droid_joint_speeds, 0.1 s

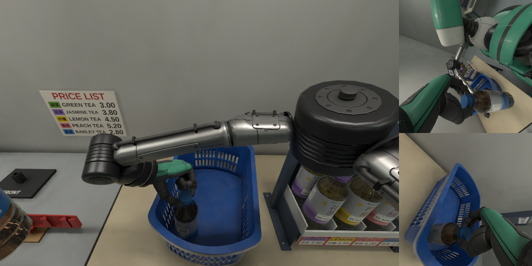R joints 104 -4 -103 90 75 -115 109, 409 41 210, -21 -37 -90, 88 -47 -1, 24, tips 14 29 124, 23 67 125, 4 68 125, -10 40 60, -21 40 54. L joints 99 81 -24 119 143 -100 -39, 245 244 562, 41 -6 -91, 13 99 0, 25, tips 15 -27 124, 23 -66 125, 6 -66 126, -10 -43 56, -22 -42 51. Torso joints 240. Base. Head 0 28. Camera 149 1 589, 82 0 -58, 0 -100 0

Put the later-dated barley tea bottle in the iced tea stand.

[0.07, 0.02, 0.09, 0.03, 0.05, -0.08, -0.03, 0.91, 0.000, 0.000, 0.000, 0.000, 0.000, 0.000, 0.000, 0.000, 0.000, 0.001, 0.010, -0.022, 0.000, 0.006, -0.013, 0.00, 0.01, 0.01, 0.01, 0.01, 0.00, 0.00, 0.90, 0.000, 0.000, 0.000, 0.000, 0.000, 0.000, 0.000, 0.000, 0.000, 0.000, 0.000, 0.000, 0.000, 0.000, 0.000, 0.000, 0.000, 0.000, 0.00, 0.00, 0.00]
